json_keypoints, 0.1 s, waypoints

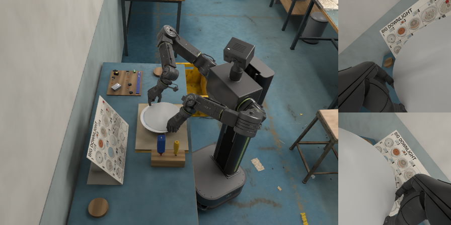R 463 -147 262, 0 0 -100, 100 -1 0, 19, tips 12 17 104, 13 62 105, 5 37 63, -9 34 55, -18 33 50. L 460 61 264, 0 0 -100, -100 0 0, 19, tips 12 -17 105, 12 -62 105, 6 -36 62, -8 -33 55, -18 -33 50. Base. Camera 985 841 1410, -36 -57 -74, -87 49 5
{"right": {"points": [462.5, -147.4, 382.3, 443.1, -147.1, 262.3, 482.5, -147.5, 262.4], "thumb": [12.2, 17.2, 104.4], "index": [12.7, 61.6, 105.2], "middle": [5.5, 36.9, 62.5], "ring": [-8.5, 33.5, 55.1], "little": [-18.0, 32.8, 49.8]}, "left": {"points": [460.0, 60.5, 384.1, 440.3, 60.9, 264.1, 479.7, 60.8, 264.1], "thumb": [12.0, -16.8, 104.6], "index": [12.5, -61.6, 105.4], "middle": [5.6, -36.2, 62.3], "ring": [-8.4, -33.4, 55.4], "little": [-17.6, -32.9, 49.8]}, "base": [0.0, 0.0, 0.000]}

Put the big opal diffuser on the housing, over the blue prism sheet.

{"right": {"points": [461.6, -144.1, 382.3, 449.7, -143.8, 262.2, 474.3, -144.0, 262.3], "thumb": [20.2, 20.1, 104.1], "index": [13.9, 58.6, 104.8], "middle": [5.4, 36.9, 62.0], "ring": [-8.2, 34.2, 54.5], "little": [-17.7, 33.3, 49.2]}, "left": {"points": [459.1, 57.9, 384.3, 441.9, 58.0, 264.2, 477.1, 57.8, 264.3], "thumb": [20.8, -19.8, 103.7], "index": [14.3, -59.5, 105.0], "middle": [5.6, -36.2, 62.4], "ring": [-8.5, -33.6, 55.0], "little": [-17.3, -32.9, 49.9]}, "base": [-6.9, -5.4, 0.003]}
